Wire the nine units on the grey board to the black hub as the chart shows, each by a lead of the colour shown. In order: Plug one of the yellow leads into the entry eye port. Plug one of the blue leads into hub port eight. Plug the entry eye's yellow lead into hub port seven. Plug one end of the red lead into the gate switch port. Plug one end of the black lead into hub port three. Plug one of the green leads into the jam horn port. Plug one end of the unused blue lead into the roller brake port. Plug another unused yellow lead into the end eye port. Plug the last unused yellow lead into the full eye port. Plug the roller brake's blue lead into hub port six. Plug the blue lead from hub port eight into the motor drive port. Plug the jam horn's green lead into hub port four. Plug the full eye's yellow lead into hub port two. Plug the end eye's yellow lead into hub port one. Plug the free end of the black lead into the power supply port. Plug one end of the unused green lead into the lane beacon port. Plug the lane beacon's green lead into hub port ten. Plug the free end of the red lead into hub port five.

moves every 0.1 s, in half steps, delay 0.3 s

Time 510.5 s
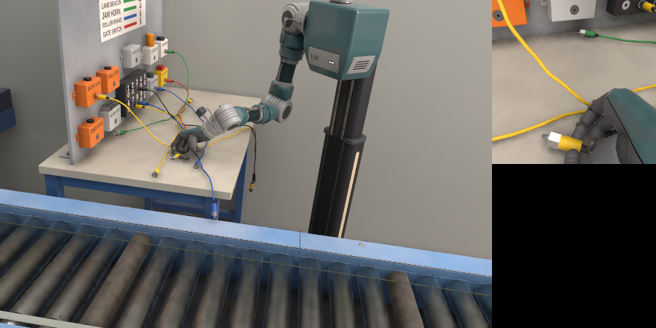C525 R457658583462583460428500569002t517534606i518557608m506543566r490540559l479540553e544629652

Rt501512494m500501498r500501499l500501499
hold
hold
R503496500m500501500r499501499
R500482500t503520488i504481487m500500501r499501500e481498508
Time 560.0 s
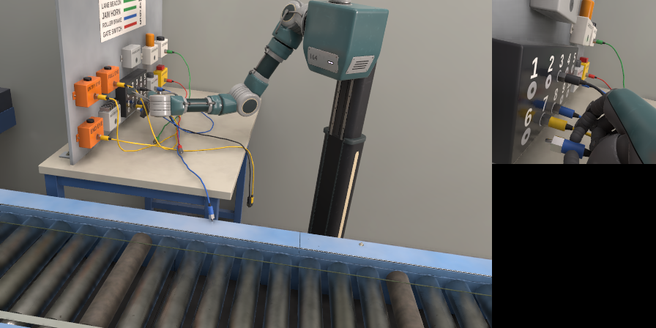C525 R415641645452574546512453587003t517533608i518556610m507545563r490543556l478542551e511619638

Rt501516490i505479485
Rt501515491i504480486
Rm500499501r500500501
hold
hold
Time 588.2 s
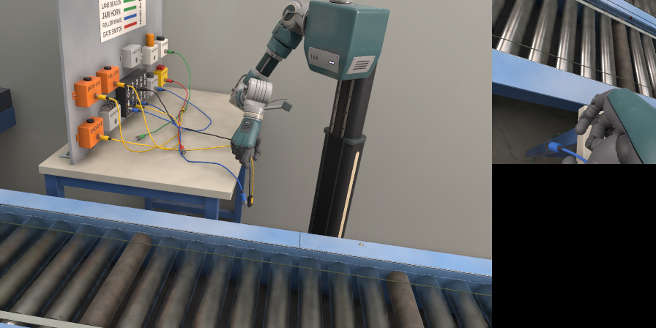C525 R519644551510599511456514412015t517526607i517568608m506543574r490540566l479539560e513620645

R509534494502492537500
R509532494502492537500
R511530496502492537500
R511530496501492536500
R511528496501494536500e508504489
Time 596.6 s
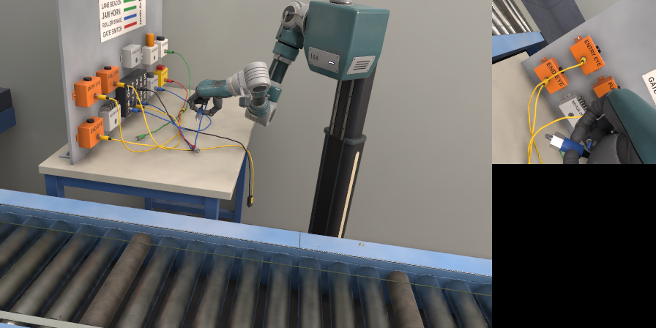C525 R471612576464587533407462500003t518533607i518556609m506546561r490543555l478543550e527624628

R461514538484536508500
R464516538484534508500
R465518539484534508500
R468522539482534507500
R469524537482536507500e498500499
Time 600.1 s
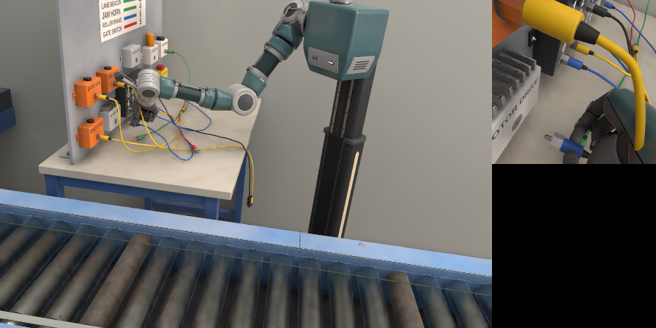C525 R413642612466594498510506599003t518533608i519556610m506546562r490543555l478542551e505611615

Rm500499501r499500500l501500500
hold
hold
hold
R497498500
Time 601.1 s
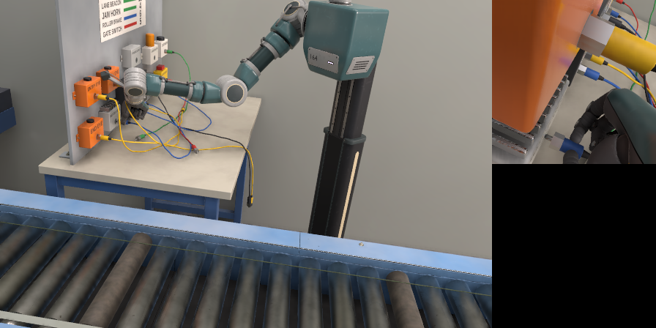C525 R407642613468595500511504599003t518533608i519556610m506545563r489543555l478542551e499605615

Rt504526481i507472476
Rt505529478i508470472
Rt505531475i508469469
Ri509468469
Rt505530476
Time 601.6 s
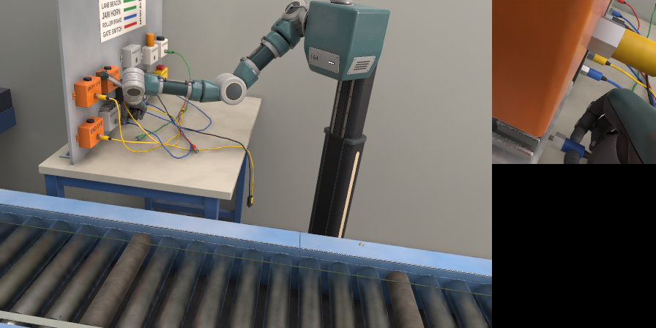C525 R406642613468595500511504599002t517533607i518556610m506545563r489543555l478542551e497603614

R493496502
R489496504
R486496505
R485496503
R484496501t507527478i509466468
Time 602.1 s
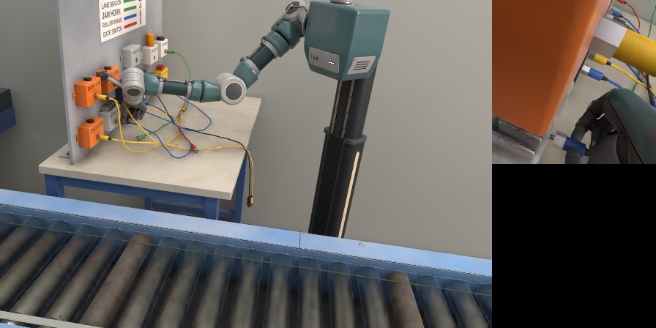C525 R405642613468595500511504599001t516535606i518558610m506545563r489543555l478542551e497603614

R483496499t507528477i509466469
R482496501
R482496504
hold
hold
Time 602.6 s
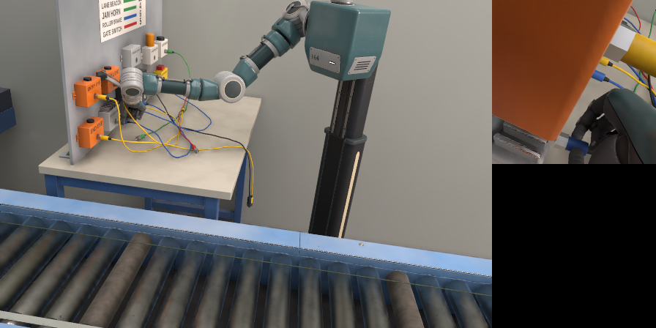C525 R404642613468595500511504599000t513537605i518559610m506545563r489543555l478542551e495602614

hold
R486496499
R487496497
R486496499
R482496501t509526479
R481496498
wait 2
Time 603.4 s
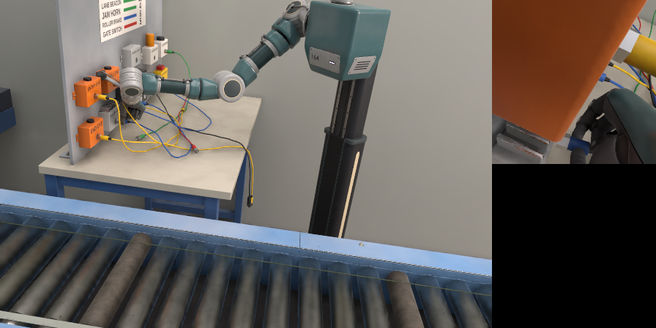C525 R404642613468595500512504599000t512538605i518560610m506545563r489543555l478542551e495601614

R482498501
hold
R483496499
hold
hold
R494498501502498501500t505515491i504479488
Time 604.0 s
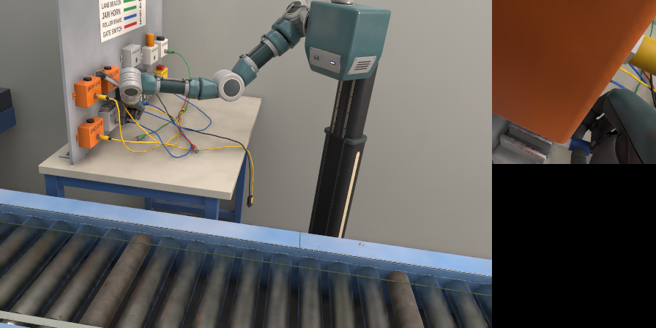C525 R403642613468595500512504599000t512538605i518560609m506545563r489543555l478542551e494600614

R500500503t499500500i500499500
R502500504t500499500i500501500
Rt500499499i500503500
R504498501t501499500i500503500
R507496500t500498500i499503500
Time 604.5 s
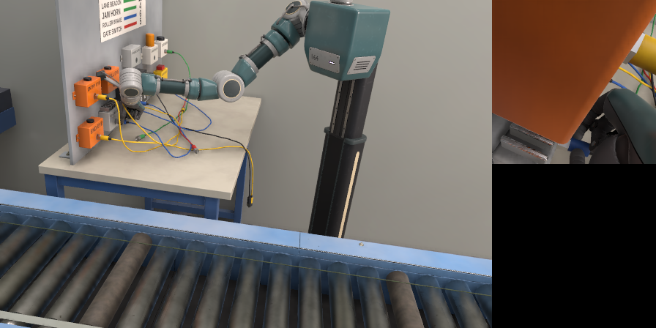C525 R403642613467594500511504599001t512536606i518559610m506545563r489543555l478542551e495602614

R513490500t502494501i499504499m500499504r500498504l500499503
R518482499t505493501i500502498m500498507r500499504
R524470498t505496501i500500499m500498507r500498507l501498506
R524464498t503500500i500499499m500500506r500499504l501499503
R516472499m500501505r500500502l500500503
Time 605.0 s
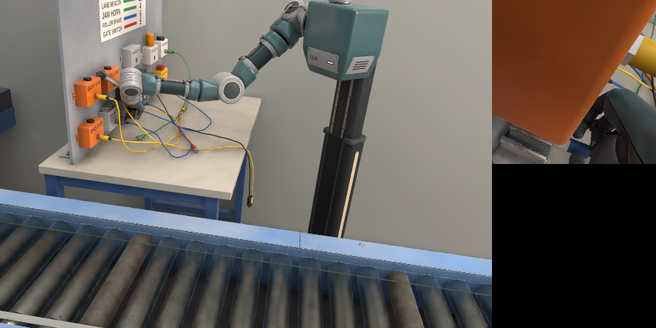C525 R404641613467594500511503599008t513531606i517565609m506544565r490542557l478541552e497603614

Rr500500502l500500502
hold
Rr500500502
R504498501498500503500t500499500i500501500r500500502l501500501
R503504502494502511500
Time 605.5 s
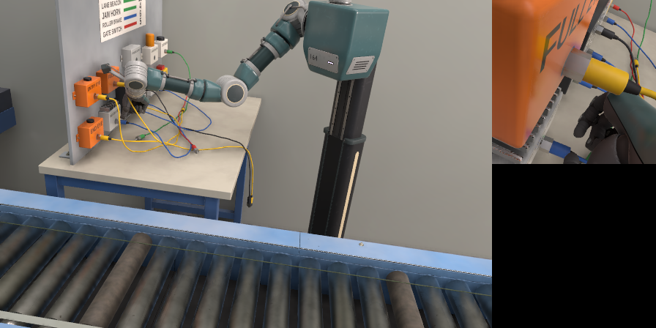C525 R407636613468595501511503599009t517530606i518564608m507543574r490541563l478540557e499605614

R500512503490502520500
R498514503488502526500r500500501l500499501
R498516503488502526500
R494520501492502517500
R491524498
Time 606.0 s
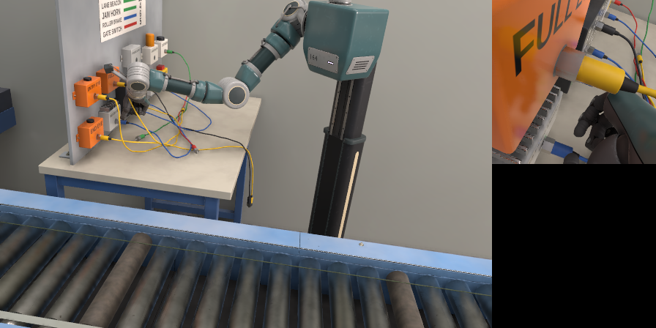C525 R406638613459591498512508599011t517529606i518565608m507544574r490541565l479540559e503609616

R492518497499500502500l501500500
R496512499
R500504500
hold
hold
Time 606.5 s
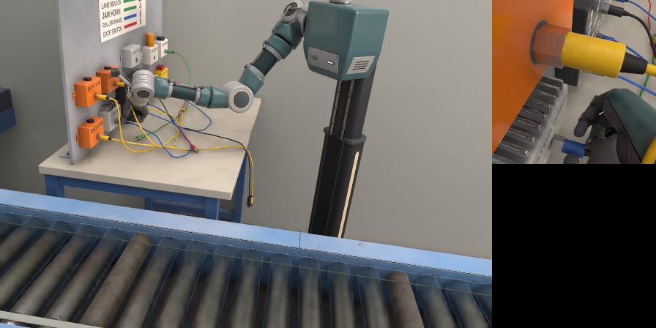C525 R404642613450586494512514598011t517529606i518565608m507544574r490541566l479539560e504610617

Rt500502500i500497500
Rt500504500i500495500
hold
Rt501503500i501495500
Rt501498500i501495500
Ri501495500
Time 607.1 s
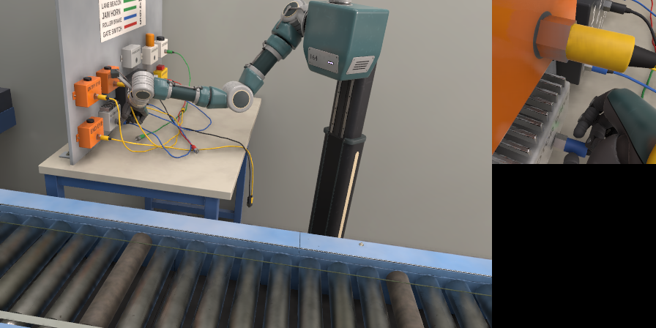C525 R404643613450586494511514598007t517531606i518562608m507544574r490541566l479539560e504610617

Rt501504498i501495497
Rt502519491i503485490m500500498r500500498l500501498
Rt503529482i505478481m500500497r500500497l501500497
Rt504530480i506475479m500500497l501500497
R503498500t504531478i507473477m500500497r500500497l501500497
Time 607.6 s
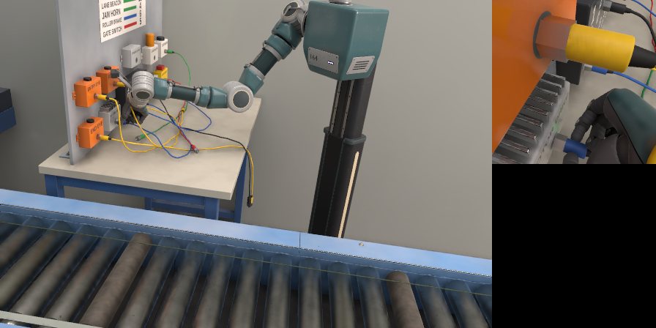C525 R404643613450586494511514598004t518531606i519557608m507544574r490541566l479539560e504610617

Rm500500497r500500497
Rm500500497l500500498
Rm500500497r500500497l500500498
hold
Ri507472475m500500497r500501497l500501498
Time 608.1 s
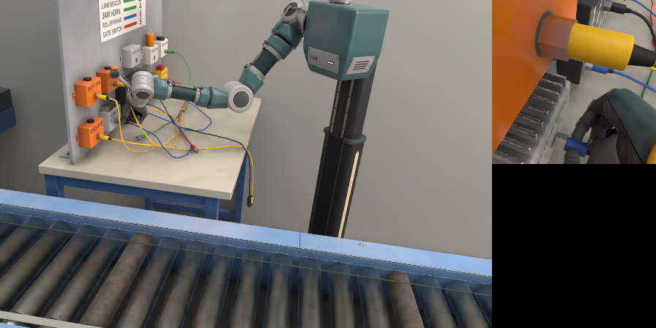C525 R403643613450586494511514598001t518534606i518558608m507544569r490540561l479539555e504610616

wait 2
R502498501m500501498r500501498l500501499
R500496500
R499496502
R496496502r500501499l500501499
R493496500
R491496498
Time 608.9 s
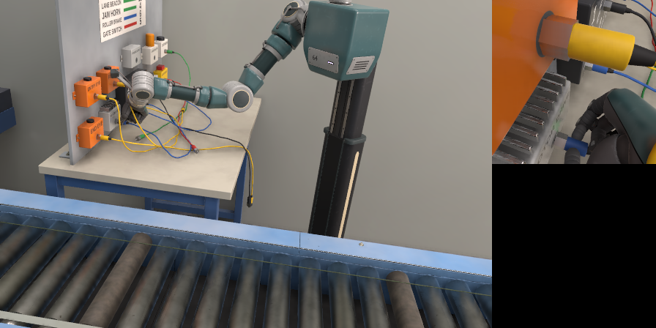C525 R403643613450586494511514598002t517535606i518558608m507545563r490542556l478541552e504610616

hold
R492496501
hold
R492496501
hold
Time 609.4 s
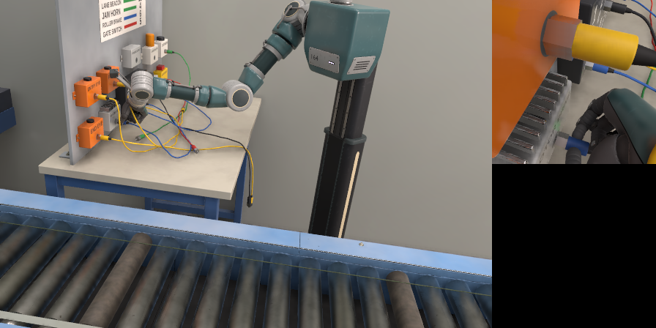C525 R403643613450586494512514598001t517536606i518559608m507545563r490543556l478542551e503609616

Rt506527479
hold
hold
R490494500
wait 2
R490494503
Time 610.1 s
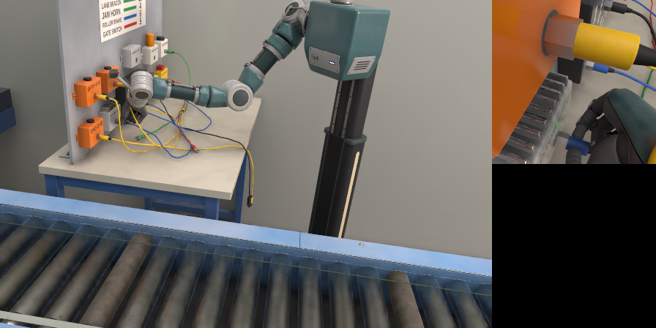C525 R403643613450586494512514598001t517536605i518559608m507545563r490543556l478542551e503609616

R488492499
R487492497
hold
R488494503
hold
R489494502
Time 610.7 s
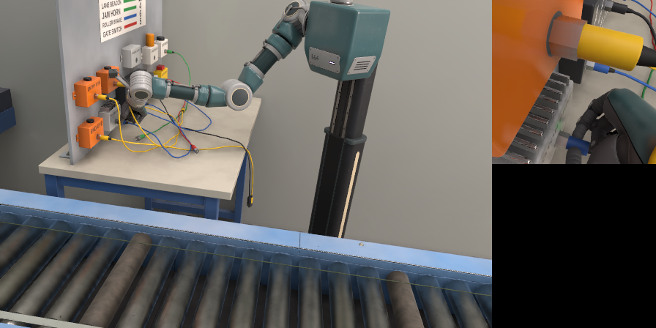C525 R403643612450587494512514598001t517536605i518560608m507545563r490543556l478542551e502608616

hold
R487494500
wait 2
R494496501t503515491i504482490
R500498503t500500501i500499500
R500500503t500499500i500501500
R502500501t500499500i500502500
Rt500498500i500502500
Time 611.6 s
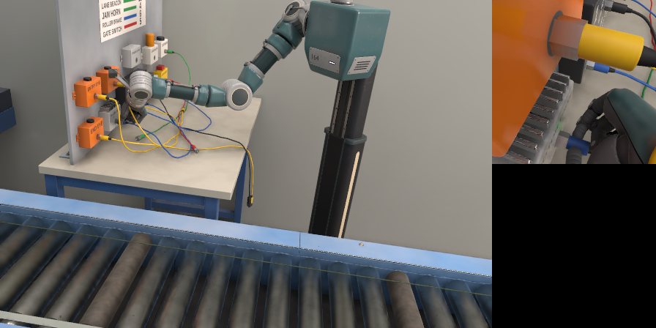C525 R403643612450586494512514598001t517536605i518559608m507545563r490543556l478542551e503609616

R507496500t500497500i500502500
R512488501t500496500i499504500
R517480501i499502500
R523470500i500501500
R526466499m500499505r500500503l501498503
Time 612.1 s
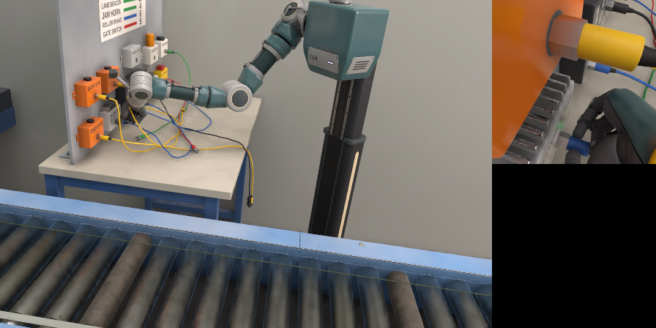C525 R403643613450586494512514598007t517532606i518562608m507545563r490543556l478542551e504610616

R517474501m500498507r500499503l500499503
R507488500t501500501m500498507r500498507l501498506
Rm500500506r500499504l500499504
hold
R504496501t500497500i500502499m500501503r500500502l500500502
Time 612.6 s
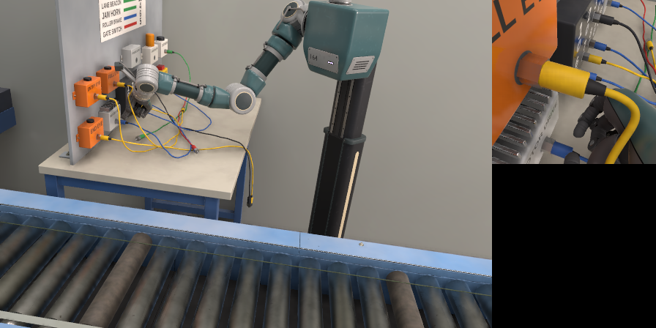C525 R407636613450586494511514598009t517530605i518564608m507543569r490542558l478541553e507612616

R514484501500498500500
R524472501502492501500r500500502
R529466502500480503500r500500502l501500501e521520521
R530466503500470503500e527528533
R533468503503464502500l500500501e531530539
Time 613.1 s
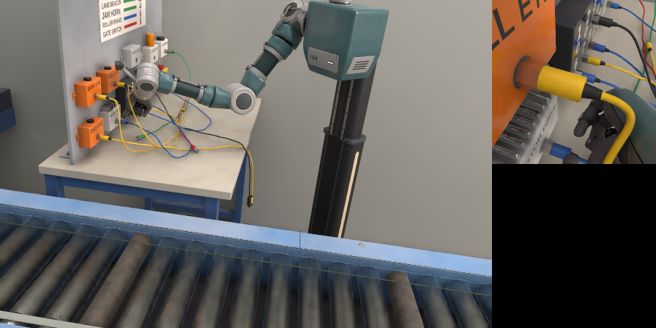C525 R409635613450586493510514599012t518528606i518566607m507544574r490541564l478540558e508613616

R536472502503462502500r500499501e532528540
R536472499502460504500e527524553
R537474501502460504500e519522570
R539474502500462503500e515516577
R539476502500462503500e517514566
